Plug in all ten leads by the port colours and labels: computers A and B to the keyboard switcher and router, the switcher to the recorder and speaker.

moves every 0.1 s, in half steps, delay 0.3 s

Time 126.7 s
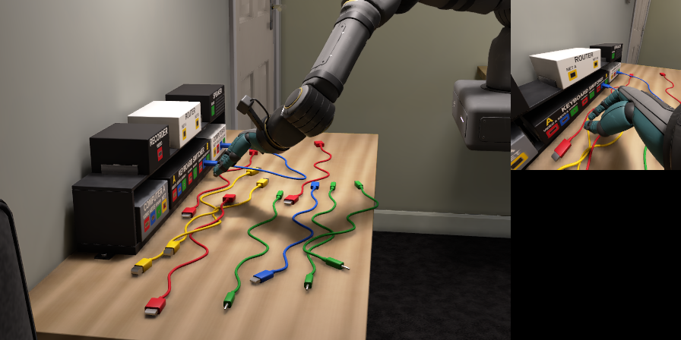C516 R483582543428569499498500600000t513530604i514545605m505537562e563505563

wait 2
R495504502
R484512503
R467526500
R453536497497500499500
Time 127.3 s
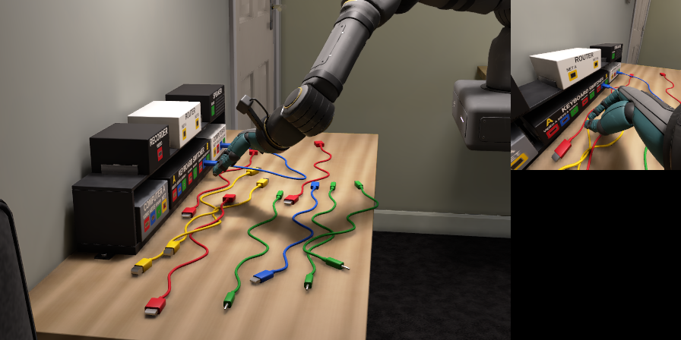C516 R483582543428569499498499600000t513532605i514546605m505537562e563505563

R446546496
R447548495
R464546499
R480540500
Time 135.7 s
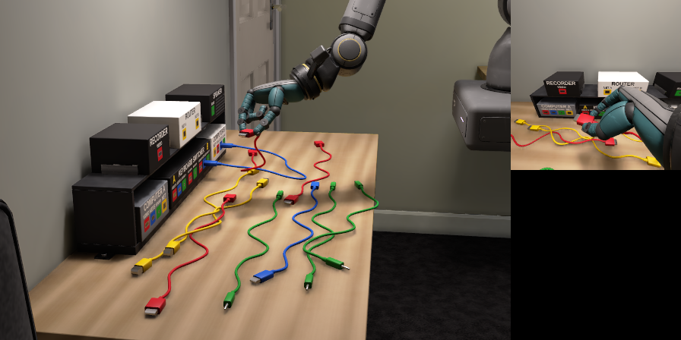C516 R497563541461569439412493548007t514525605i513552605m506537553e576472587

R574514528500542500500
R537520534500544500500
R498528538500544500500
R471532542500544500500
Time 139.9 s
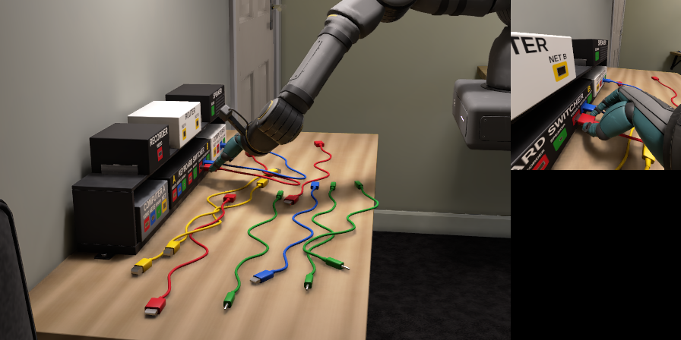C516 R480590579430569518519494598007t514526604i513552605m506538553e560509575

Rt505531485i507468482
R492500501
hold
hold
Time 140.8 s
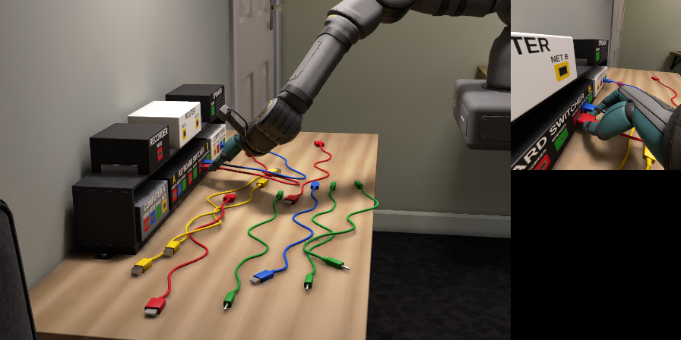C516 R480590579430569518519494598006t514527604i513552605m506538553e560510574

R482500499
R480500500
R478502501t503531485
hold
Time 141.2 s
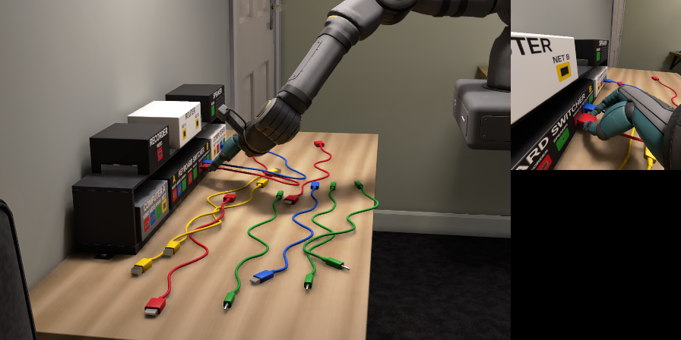C516 R479590579430569518519494598006t514527604i513552605m506538553e560511574

R479502503
R477500502
hold
hold
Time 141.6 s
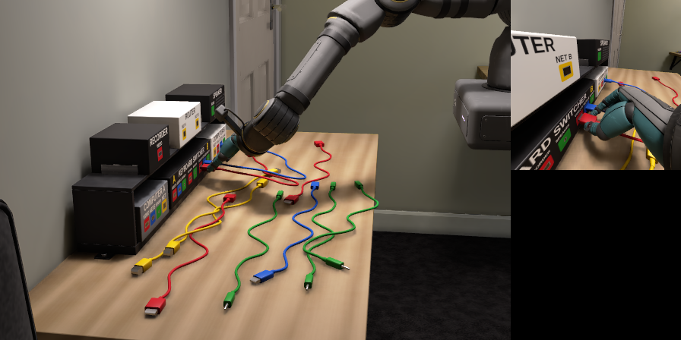C516 R479590579430569518520494598005t512528604i513553605m506538553e560512574

hold
hold
R484500498
R482498499
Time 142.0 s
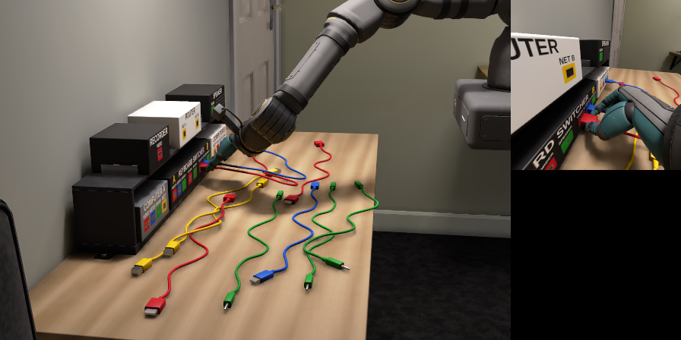C516 R478590579430569518520494598005t510529603i513554606m506538553e560512574

R480498500
hold
hold
R482500499
hold
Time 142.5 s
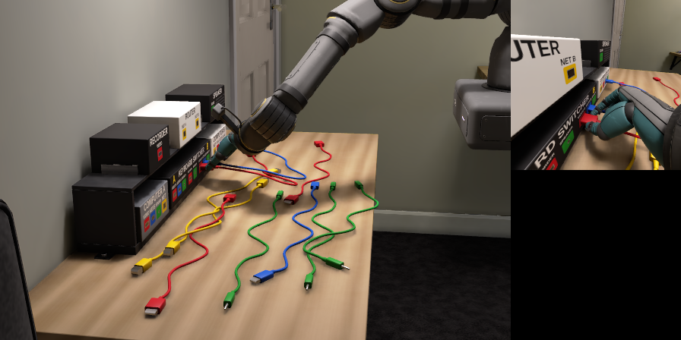C516 R477589579430569518520494598005t510529603i513554606m506538553e560512574

hold
R487500501t505522490i505472488
R492500501t502508498i502490498
R495500502t500499500i500501500
Rt500499500
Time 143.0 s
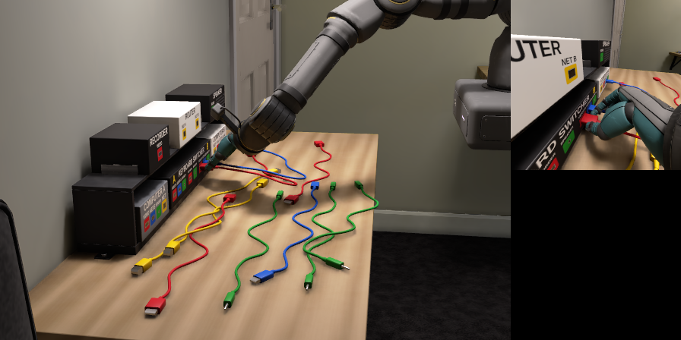C516 R477589579431570518520494598005t510529603i512554606m506538553e560512574

Rt500498500i500501500
Rt500498500i500501500
hold
hold
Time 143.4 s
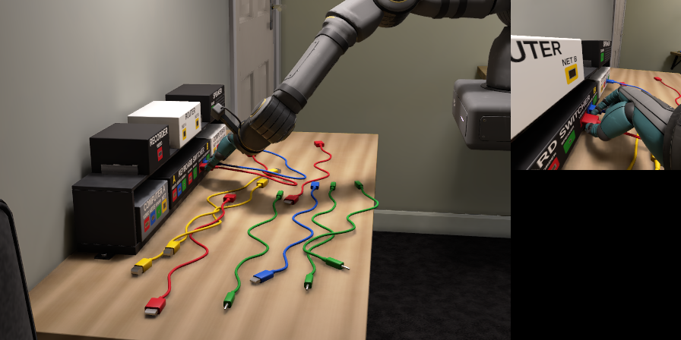C516 R477589579430569518519494598008t510527603i512557606m506538553e560512574

Ri500501499
hold
R504494500
R511486500t500498500i500503500
R521470497
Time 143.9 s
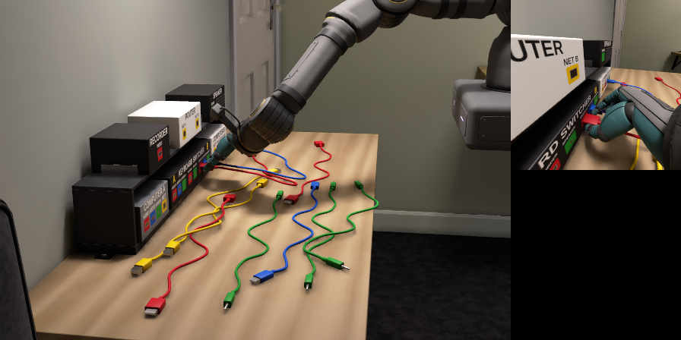C516 R476590579430569518519494598009t509526603i512557606m506538553e560512574

R530458498501498497500t501498500i500501500m500500501
R537448499507492486500t502498501i500498501m500499504
R539450504512486477500i500498500m500500505
R532460507516484468500t502498501i500498500m500500505
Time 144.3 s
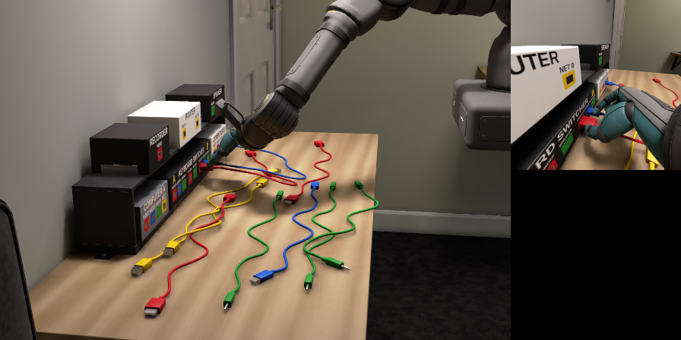C516 R479586579430569518519494598012t509524603i512560605m506538553e560509575

R522476510520482467500
R514488511521482464500
R509494511524482465500m499500502
R508496514521482464500
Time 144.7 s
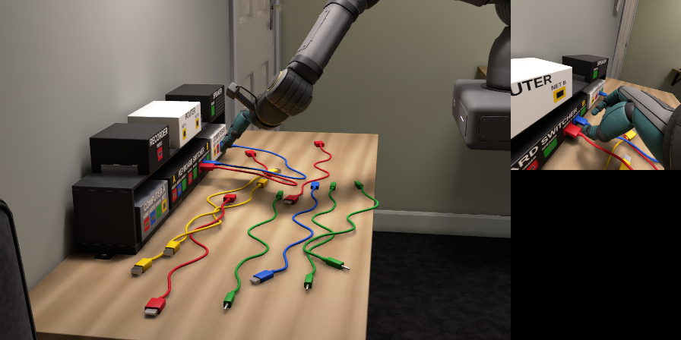C516 R485578579439577518509484598013t512522604i512558605m506538558e562497577

R506498513521482464500
R507498515518484463500m500500501
R508498514518484463500m500500501
R508498514518484461500
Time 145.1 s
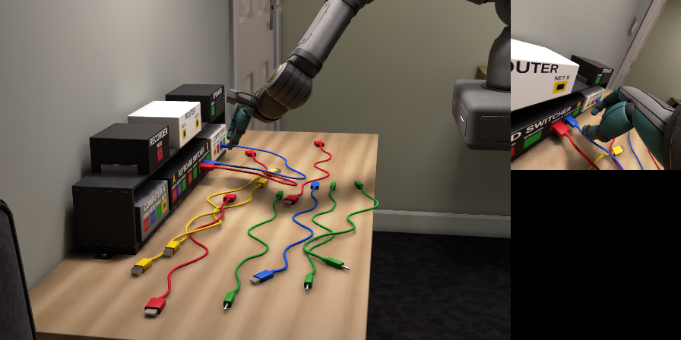C516 R488578581455586523492470595013t512522604i512558605m505538560e563494578

R509498516516482462500m500500501
R509500516515482460500
R509500516513482461500
R507500516513484461500m500499501
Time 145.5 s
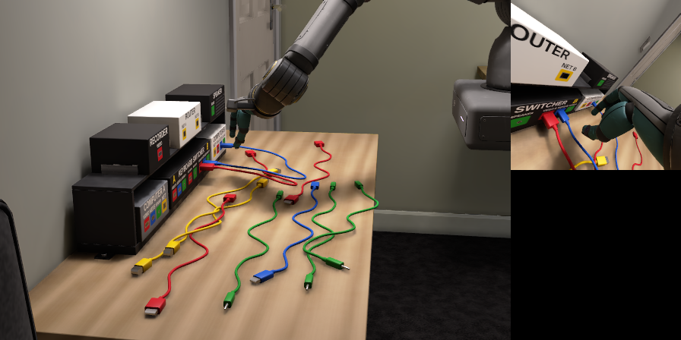C516 R489578584471591529477464590013t512522604i512558605m505537561e563494578

R507500516510484460500
R507500515510482460500
R508500514510482458500
R508500512508482459500
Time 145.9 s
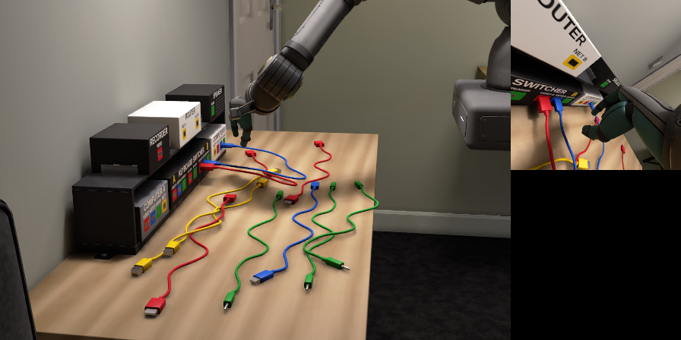C516 R492578586491593535458464583013t512522604i512558605m505537561e563494579

R506500513508482459500
R506502513506482460500
R506502513506482460500
R506502513506482460500
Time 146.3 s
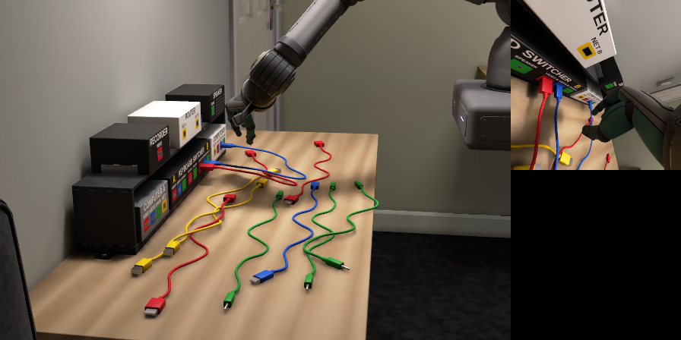C516 R494578589513590542439474575013t512522604i512558605m505536562e563495580

R505506511506480460500
R504510509506480464500
R505514506506482471500
R504516505504488480500
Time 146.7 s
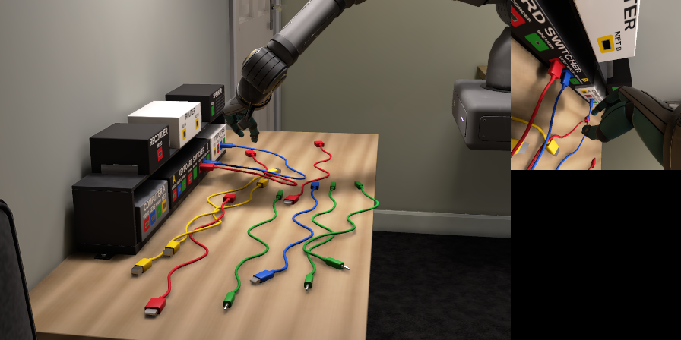C516 R495578591528584547427486567013t512522604i512558605m505536562e562497581

R502516504
hold
R501504502500500500500
hold
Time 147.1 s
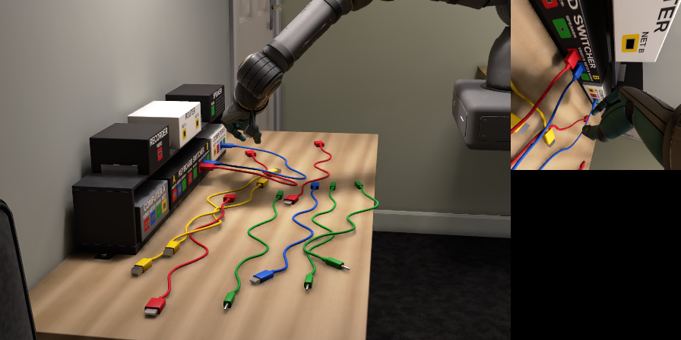C516 R496581593538575554418500558013t512522604i512558605m505536562e561500581

hold
R508506503500502500500
R518514505500504500500
R535526510500506500500
R548536513500510500500
R555546515500512500500
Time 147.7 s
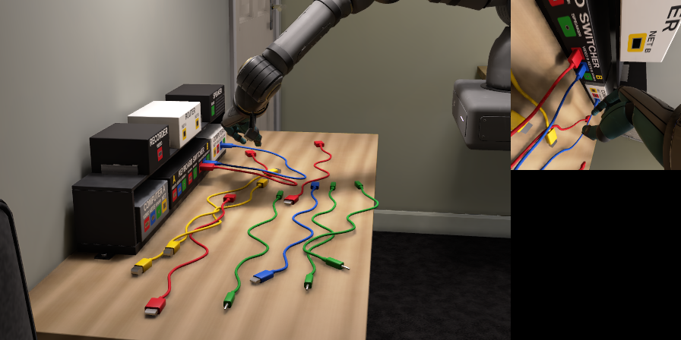C516 R497582593539575554418500558013t512522604i512558605m505536562e561501580

R552550514500512500500
R537548509
R520542506
R508532503
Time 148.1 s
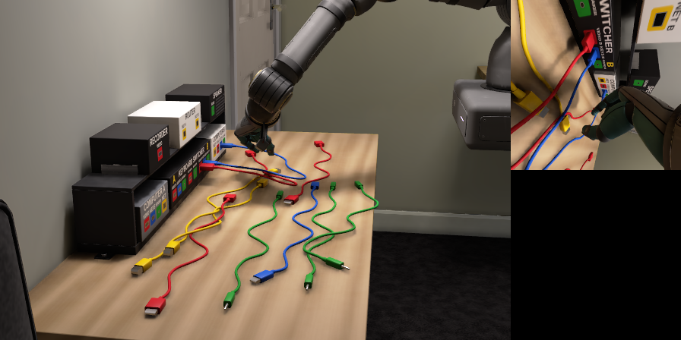C516 R504588595541574552422500562013t512522604i512558605m505536562e561501582

R503520501
R500508500
R497502499
R496500495t501500500
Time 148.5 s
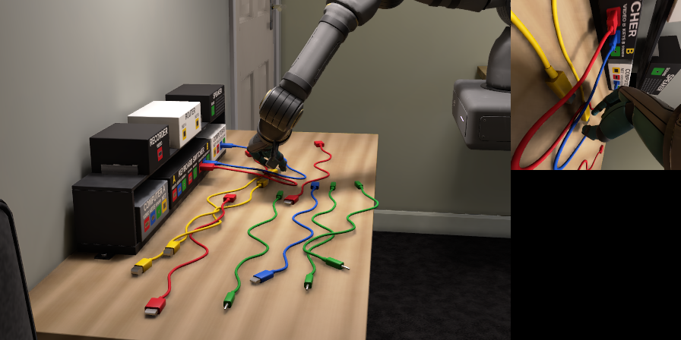C516 R509596596543574551424500565013t512522604i512558605m505536562e561504582

R492500493i501499500
R490500487
R486500484
R487500486i500499500
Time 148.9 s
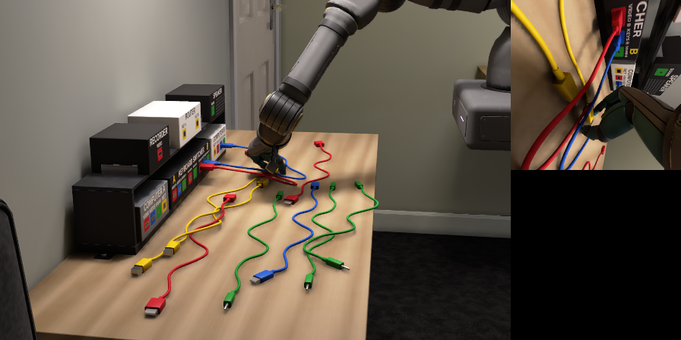C516 R509597596543574551424500565013t512522604i512558605m505536562e560506582

R491500489
R491496491
R495494494i500499500
hold
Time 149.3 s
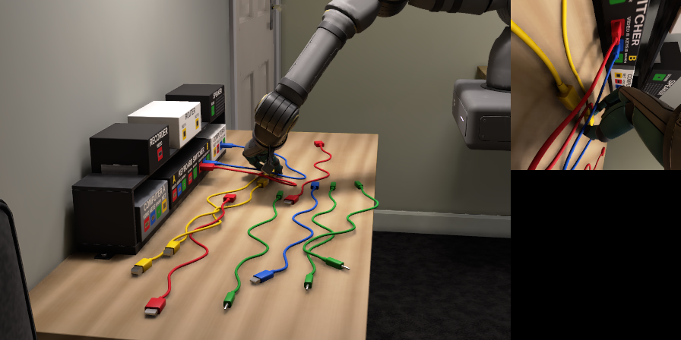C516 R507597593543574551424500565012t512522604i513557605m505536562e560508580

R498500501
R500504500
R500506500
R501506502
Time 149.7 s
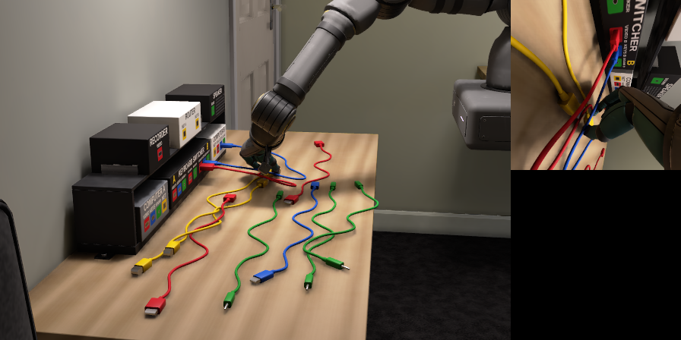C516 R506597592543574551424500565012t513522604i513557605m505536562e560508579

Ri500501500
hold
hold
Rt500505500i500495500
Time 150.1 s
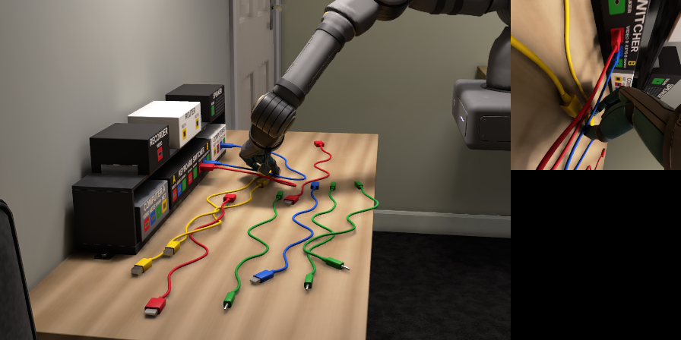C516 R506597591543574551424500565012t512522604i513557605m505536562e560509579

hold
Rt501505500
Rt501505500i501493500
hold
Rt501505500i501492499
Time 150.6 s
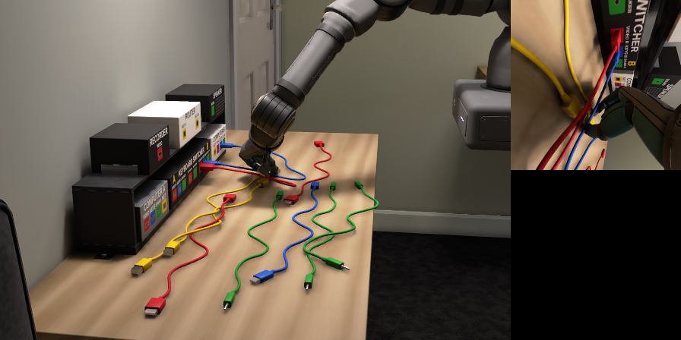C516 R505597591543574551424500565009t512524604i512555606m505536562e560509579

R503504501t501500500i501492499
Rt501508497i502487496
Rt502515495i504480493m500500498
Rt502521492i504476490m500500497
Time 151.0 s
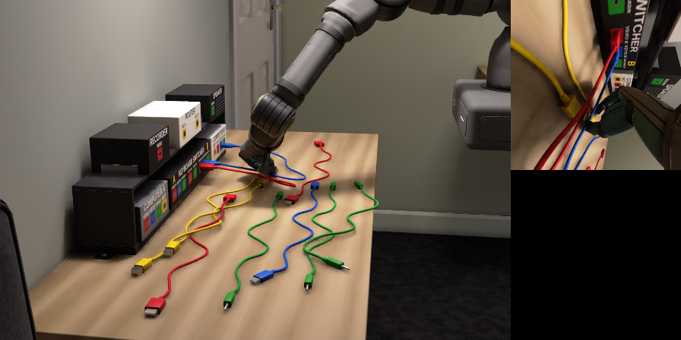C516 R505597592543574551424499564004t512528605i513553607m505536562e560509579

hold
Rm500500497
Rm500500497
hold
